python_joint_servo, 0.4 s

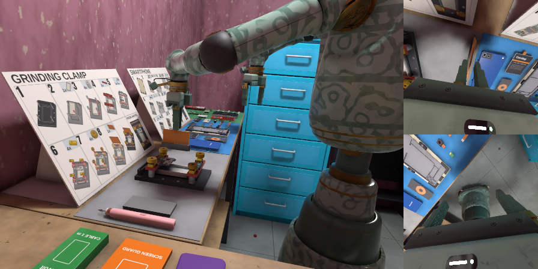R joints 99 14 -115 93 -109 77 -125, 446 -44 149, 0 0 -100, 0 -100 0, 110. L joints 49 53 -55 88 -148 103 27, 472 365 86, 0 0 -100, 53 -85 0, 16. Torso joints 389. Base. Camera -208 950 310, 67 -70 -27, -71 -70 7
right.servo_j([1.720, 0.251, -2.012, 1.622, -1.903, 1.351, -2.177])
right.gripper.move(0.110)
left.servo_j([0.854, 0.921, -0.956, 1.534, -2.581, 1.803, 0.479])
left.gripper.move(0.016)
torso.move(0.389)
base.move(0.000, 0.000, 0.000)

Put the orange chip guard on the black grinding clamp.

left.servo_j([0.811, 0.893, -0.947, 1.482, -2.580, 1.732, 0.491])
